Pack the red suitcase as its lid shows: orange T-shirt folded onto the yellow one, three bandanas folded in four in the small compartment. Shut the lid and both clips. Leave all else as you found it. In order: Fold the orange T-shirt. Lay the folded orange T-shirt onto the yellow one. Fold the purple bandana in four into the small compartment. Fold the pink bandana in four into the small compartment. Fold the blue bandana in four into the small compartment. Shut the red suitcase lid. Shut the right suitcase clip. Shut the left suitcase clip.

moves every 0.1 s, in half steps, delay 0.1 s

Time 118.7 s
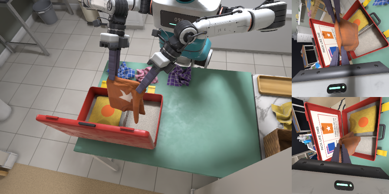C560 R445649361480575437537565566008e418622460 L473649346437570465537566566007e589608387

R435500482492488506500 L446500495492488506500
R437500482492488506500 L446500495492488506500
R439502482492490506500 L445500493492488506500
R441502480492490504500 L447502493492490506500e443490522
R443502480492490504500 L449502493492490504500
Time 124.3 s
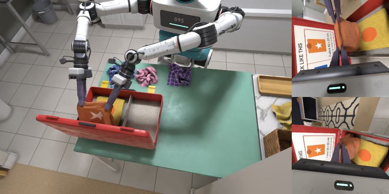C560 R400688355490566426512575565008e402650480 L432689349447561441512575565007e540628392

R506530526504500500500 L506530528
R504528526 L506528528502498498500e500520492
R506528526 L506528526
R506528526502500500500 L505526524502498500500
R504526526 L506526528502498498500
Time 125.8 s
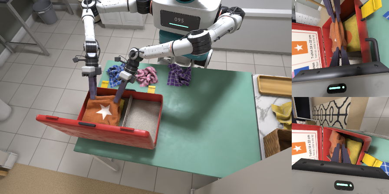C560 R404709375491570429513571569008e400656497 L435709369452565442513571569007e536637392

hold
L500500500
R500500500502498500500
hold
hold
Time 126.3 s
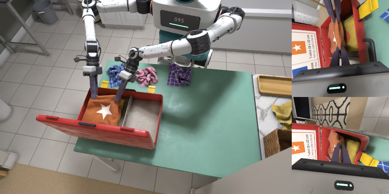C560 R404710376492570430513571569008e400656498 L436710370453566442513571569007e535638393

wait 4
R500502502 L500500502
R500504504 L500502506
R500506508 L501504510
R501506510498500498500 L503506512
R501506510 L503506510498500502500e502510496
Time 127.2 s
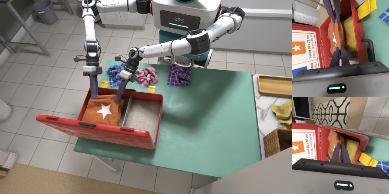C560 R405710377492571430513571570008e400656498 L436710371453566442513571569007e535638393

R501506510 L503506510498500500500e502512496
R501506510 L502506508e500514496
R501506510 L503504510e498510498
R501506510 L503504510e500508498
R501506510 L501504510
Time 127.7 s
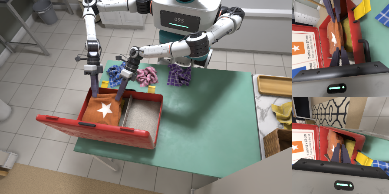C560 R405712380492570429513571569008e400657502 L436712374453566441513571569007e535641392

R501506510498500502500 L503506510498498500500
R501506510 L503506510
R500504508 L502504508
hold
hold
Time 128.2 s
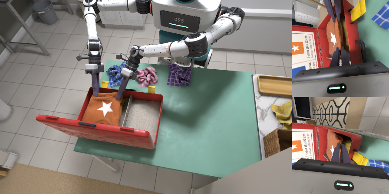C560 R405713382492569428513572568008e400657504 L437713376453565440513572568007e534642393

L500500500
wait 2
R498498496500502500508 L500498498500500500509
R498494494500502500518 L500494496500500500519
R498492492500500500500 L500492492
R498492494 L498492492
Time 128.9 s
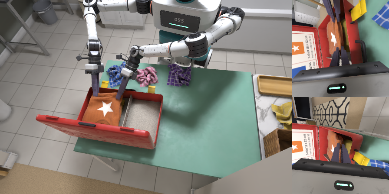C560 R405712381492569428513572568008e400657504 L437712376453565440513572568010e534641393

R500494496 L498494494
L500496500
R502492508 L506492508
R503484516 L511484513
R501476524 L515478519
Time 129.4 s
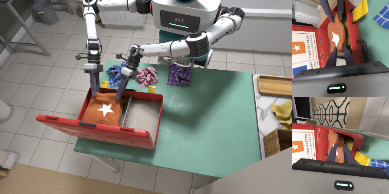C560 R405711382492569428513572568026e400657504 L437710376453565440513572568026e535640392

R504470528 L519474521
R504468530 L519470523
R504466528502500500506 L521466523502500500506e512470499
R501462524512500497500 L519464521512500497500e520468495
R501458520522500495500 L519460515522500495500
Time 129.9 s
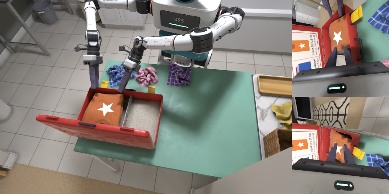C560 R406702389492570429513571569026e401655511 L442702382453566441513571569026e538634392

R501454510528500494500 L516458507528500494500
R498454502528500496500 L512454499528500494500
R498454496528500496500e496466438 L509454491528500494500
R498458494526500494500e500464438 L507460488526500494500
R500474494516500497500 L503476492516500497500
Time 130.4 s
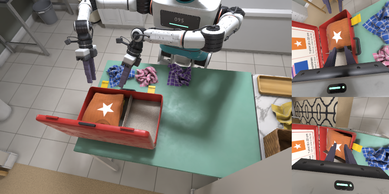C560 R405689391496586449516551584032e400649500 L446690382457581460516551585032e546629387

hold
R498500500
R498500500500500500500
hold
hold
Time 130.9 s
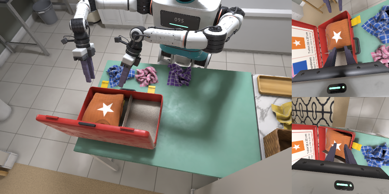C560 R405687390496588453517547587032e400646495 L446688382458583463516547587032e547630386

B499500501
B493500511
B484500527
R504498500 B477499540
L504498500 B476499541
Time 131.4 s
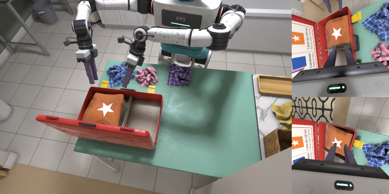C560 R412688387499588453512547588032e401647492 L453689381460583461512547588032e552630390

B482499530
L498502500
R496502500 L496502500
hold
hold
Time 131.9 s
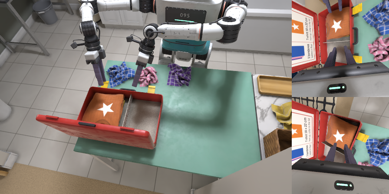C560 R421688385502588453506547588032e404646487 L463688381462583458506547588032e563630398

hold
hold
R514500507502492504538 L512500503504498500538
R529500514504482506500 L526500506506494500500
R537500518504478508500 L537500508506492498500
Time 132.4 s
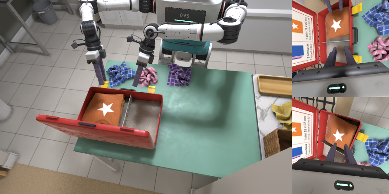C560 R423688386503589454501546589032e403646487 L465688382463584459505545589032e563630398

R537502520507478510500 L537500510508494498500
R539502520507476510500 L537500510510494497500
R541502519507476510500 L541502509510492497500
R543504521507474510500 L541502509510490497500
R545506521507472510500 L541500509510490497500
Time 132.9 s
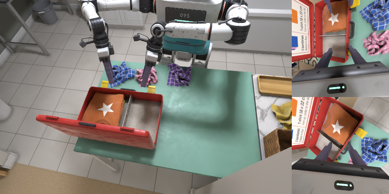C560 R434688391504591459478540589070e404646486 L475689384467587464499538592070e570629395

R545506519509472509500 L543500511510492497500
R547506521509472511500 L545502511510492497500e532492494
R549506521507470512500 L547502511510490497500
R547506521507470512500 L547502511512490497500
R549506519509468511500 L547504511512490497500
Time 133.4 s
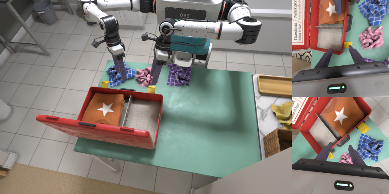C560 R447690397504594467450531581070e405644482 L487689387472591469491530595070e579627393

R549508517509468511500 L547504511512490495500
R549508517509468511500e512482469 L549502511512490495500
R549508519509468511500 L547502511512490497500
R551510517509468511500 L549504511512490497500
R551512515509468511500 L549504511512490497500
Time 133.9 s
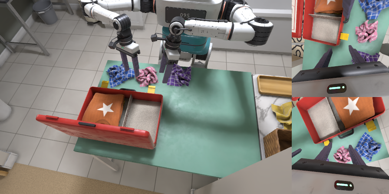C560 R460692402502597475425518564070e408640474 L500690390476594477483520597070e589628391

R549510513507466510500 L547504511512490497500
R549510513502464508500 L547506511512490495500
R549512511500464504500 L547506511510488497500e538500502
R547514511498464502500 L547508511506488500500e542498503
R547516511498464502500 L547510509504488500500
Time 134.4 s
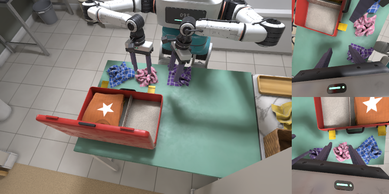C560 R474695405502598479407509536070e412639464 L513691394480597484473510596070e599629391

R547516511498464504500 L547512509504488500500
R547518509500466504500 L545516509504488500500
R547520509500466502500 L545520509504488500500
R545520509500466502500e515500477 L543522509504488500500
R543520507498466504500 L541522509504490500500
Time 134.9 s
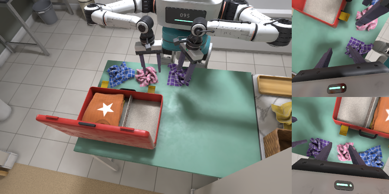C560 R486700408506598479400507504070e416640458 L525695396481597485462507592070e611631392

R540520505498468504500 L541524509504490500500
R540522505500468502500 L541524507504490500500
R538522506500470502500 L537524508504490500500
R536522506498470502500 L535526508504490500500
R534522504498470502500 L535526508504490500500
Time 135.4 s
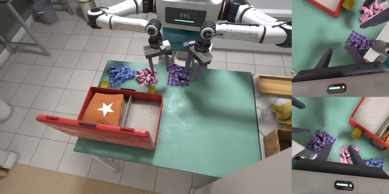C560 R497705410508598480404503474070e421641451 L536702399482597486454504588070e621636393

R534522504500472502500 L534524506504490500500e537508512
R532520502500474502500 L532524506504490500500
R530520502498476502500 L530524506502492500500
R528518500498478502500 L526522506502492500500
R524516501500480502500 L524518504502492500500
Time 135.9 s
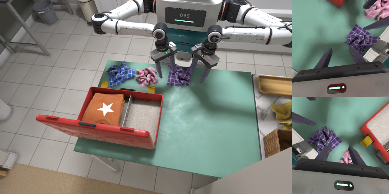C560 R506711411511598482413501450070e426644444 L545708401483598488446501584070e630639396

R514510501500488500500 L514512503
L504504502
R500500500
R500500500500500500500
hold
hold
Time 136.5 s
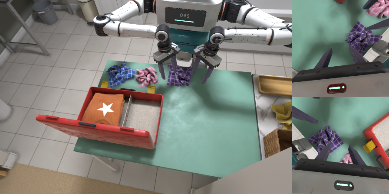C560 R509713411512598483417500444070e428646442 L547710401483598488444501583070e633641398

R494500498500500500460 L490504503502492498460
R488500499500500500460 L480508507504482496460
R482502501500500500460 L473512510506478494460
R482504501502500502471 L473512510508476494500
R482504501 L475514510508474494470
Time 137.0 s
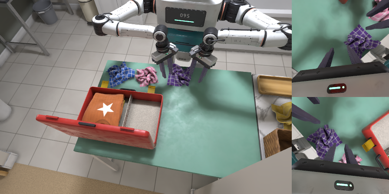C560 R506713411512598483417500444030e426646444 L543712403488599489433500575045e626640394

R480502501 L475516510505472492500
R478502501 L475516510505470492500
R478502501 L477516509507468492500
R478504499502500502500e485498515 L480518507507470492500
R478504499e491494513 L482520507508470494500
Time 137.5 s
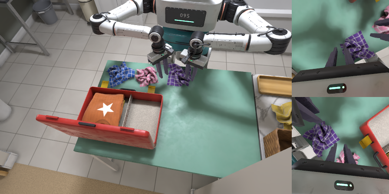C560 R500714411511598484417500444029e423647447 L536717405499600494415502553026e610639389

R478502501 L486520505506470494500
R480502501 L490520505506472496500
R482502501 L492518504506474504500e502508498
R482504501502500502500 L494518502505476512500e522510501
R484502501 L496518502503478514500e526510502
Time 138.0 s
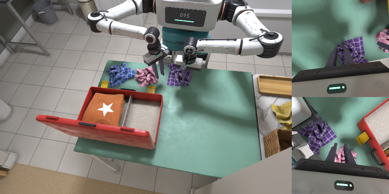C560 R495715411510598485417500444029e419647451 L533722406501600500404501529026e604642388

R486502499 L498516502501482512500e524512502
R490500499 L498508502500490506500
L500502500
hold
hold
L502500498500514500500
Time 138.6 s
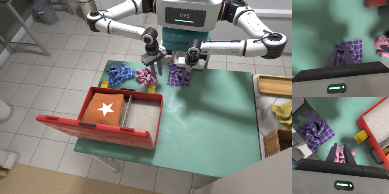C560 R492715411510598486417500444029e418647453 L533725407495600501402495518026e608644388

L502500498500528500500
L502500500498532500500
L502500500498532498500
L502500498498534498500
L500500498500536498500
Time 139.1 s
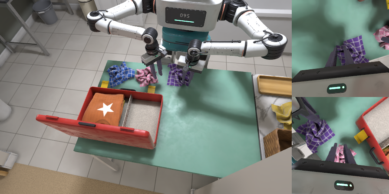C560 R492715411509598485417500444029e418647453 L533725406495600501408495540026e608645388

L502500498500536500500
L502500500498534500500
L502502500498534498500
L502502500498536498500e492492500
L502500498498536498500
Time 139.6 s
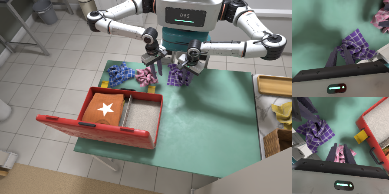C560 R492715411509598485417500444029e418647453 L534725406497600502427497568026e608645388

L502500498498536500500
L502500498500536500500
L502500500500536498500
L502500500498536498500
L502500500498536498500
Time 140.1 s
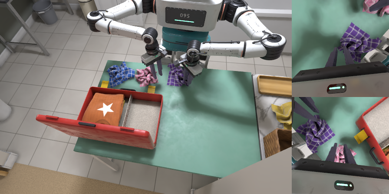C560 R492715411509598486417500444029e418647453 L534725406498600501454498589026e607645388

L502500498500534500500
L500502498500534500500
L502502500498534498500
L502502500498534498500
L502502500500534500500
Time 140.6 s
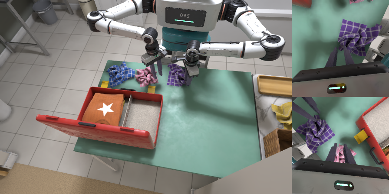C560 R492715411510598486417500444029e418647453 L535725405500600500486500599026e607646388

L500506500500534500500
L500508500500532500500e496498500
L500510498500528500500
L500506498500518500500
hold
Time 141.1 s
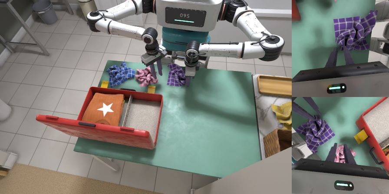C560 R492715411510598486417500444029e418647453 L535727405500600500516500599026e607646387

L500500500
hold
hold
L500508500
L500516500
L500518500498500500500
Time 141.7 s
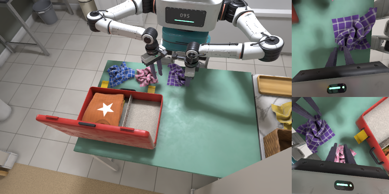C560 R492715411510598485417500444029e418647453 L535728405500600500519500598026e607647387

L502518502
hold
L500504500
hold
hold
hold
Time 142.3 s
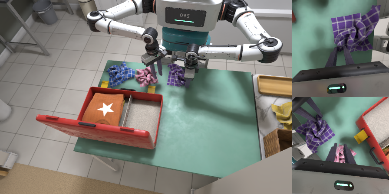C560 R492715411510598486417500444029e418647453 L535731405500600500519500598026e606649387

hold
L500502500
L500504500
L500506500
L500506500
L500504500
L500502500
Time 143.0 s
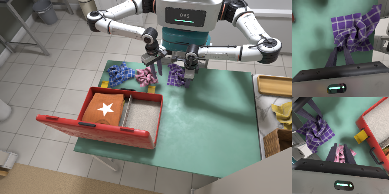C560 R492715411510598486417500444029e418647453 L535732405500600500519500598026e606649387

L500502500
L500502500500498500495
L500504502
L500504502500500500500
hold
hold
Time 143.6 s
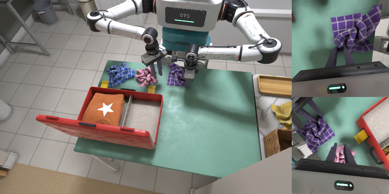C560 R492715411509598485417500444029e418647453 L535733405500600499518501598025e606650387

hold
L500504500500500500496
hold
L502504502500500500495
hold
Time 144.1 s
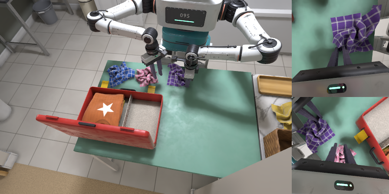C560 R492715411510598485417500444029e418647453 L535733406500600500519500598017e606650387

L502504502500500500497
hold
hold
L502504502
L502504502500500500495
hold
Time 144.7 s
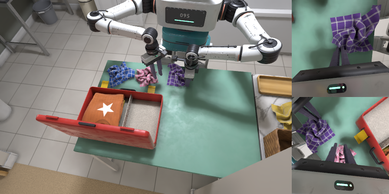C560 R492715411510598485417500444029e418647453 L535733406500600500519501598008e606650387

hold
L500506500
hold
L500506502500500498490
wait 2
L502506500
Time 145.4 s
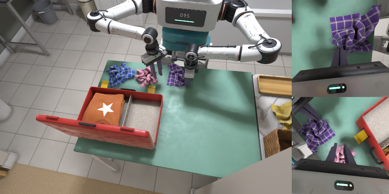C560 R492715411509598485417500444029e418647453 L535733406500600499519501598002e606650387

R502500500 L502504500
R512504499502500502500 L508494496
R522506499504498504500 L517482491502500500500
R528510498506498504500 L523474487
R530512500508500503500 L525474484
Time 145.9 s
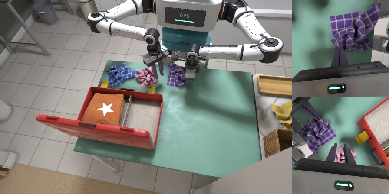C560 R495716411508599487418500443029e420647450 L537731405500600500519500598002e608649387

R532514500508500503500 L527484482
R534514498508500505500 L533492480
R532518498506500506500 L537494480
R530520498506500504500 L537496480
R528520498506500504500 L537496480
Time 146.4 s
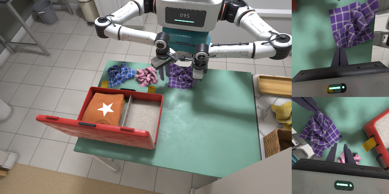C560 R503720411504600494418500443029e430648440 L545727400500600500519500598002e619647390

R528520498506500504500 L537498478
R526520498504500504500 L535500480
R520518499504500504500 L531500482e531496514
R510510499 L517500491
R504502500 L506500498
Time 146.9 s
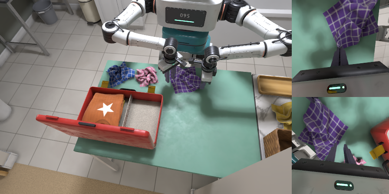C560 R510725411500600500418500443029e439650433 L555726395500600500519500598002e629648394

hold
hold
hold
R509492483500504500500 L500500500502500508500
R520486469500506500500 L500500498503500516500
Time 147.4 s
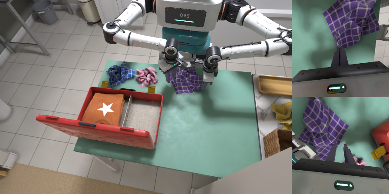C560 R511725410500600500417500444029e439650433 L555726395499600500519500598002e630647395

R530488460500506500500 L502500498503500522500
R531494458500508500500 L502500498505498522500
R531502456500508500500 L502500498505498524500
R531510458500506500500 L500500500503500524500
R530518462498504500500 L500500500503500522500
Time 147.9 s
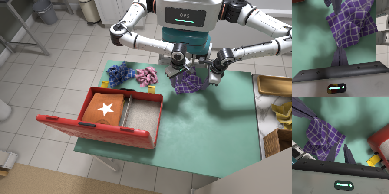C560 R519724399500600501414500449029e449650428 L556726394479598504518500598002e642651402

R524522468498504498500 L500500500503500518500
R513516481 L502500500503500510500
R504506494
hold
hold
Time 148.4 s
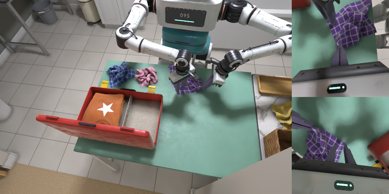C560 R523727394500600500413501451029e455652425 L556726394469595506518500598002e649654408

R498500500500514500500
R498500500500528500500
R498500500500532500500
R498500500500534500500
R496500500500534502500
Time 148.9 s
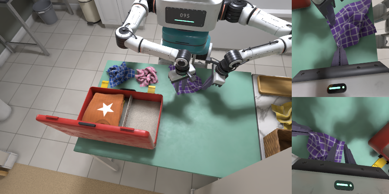C560 R523727394501600500405501469029e455652426 L556726394469595506518500598002e649654408

R496500500500534502500
R498500500500534500500
R498500502500536500500e496490502
R498500502500536500500
R498500500500536500500
